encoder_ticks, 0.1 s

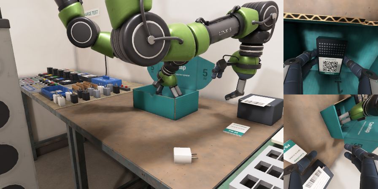R joints 18 5 100 5 -104 -84, 514 -245 142, 27 65 -71, 27 65 71, 69, tips 0 -44 146, 12 42 147, -12 42 146. L joints -39 19 64 -36 -104 -50, 498 -20 28, 14 1 -99, -1 100 0, 56, tips 0 36 145, 12 -37 147, -12 -37 147. Torso joints 747. Base. Camera -136 -575 299, 63 73 -26, 75 -66 -3
2247,2102,3190,2107,859,1098,69,0,-44,146,12,42,147,-12,42,146,1604,2268,2775,1641,870,1482,56,0,36,145,12,-37,147,-12,-37,147,747,0,0,2048

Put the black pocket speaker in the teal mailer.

2248,2102,3188,2108,860,1098,70,0,-44,146,12,43,147,-12,43,146,1604,2267,2772,1643,874,1483,43,0,34,144,12,-35,146,-12,-35,146,747,0,0,2048
